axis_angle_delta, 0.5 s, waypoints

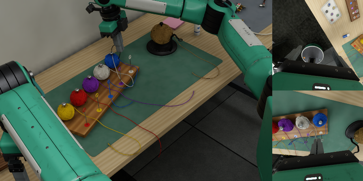R 512 -666 933, -15 8 -99, -42 -91 -1, 1. L 650 -17 1110, 0 0 -100, 0 -100 0, 110. Camera 395 514 1763, 4 -75 -66, -100 -1 -5

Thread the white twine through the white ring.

right position: -1.9 4.0 7.3; rotation: 0.38 0.93 0.02 18.1; gripper: 0.3
left position: 0.0 0.1 0.0; rotation: -0.81 -0.55 0.21 0.1
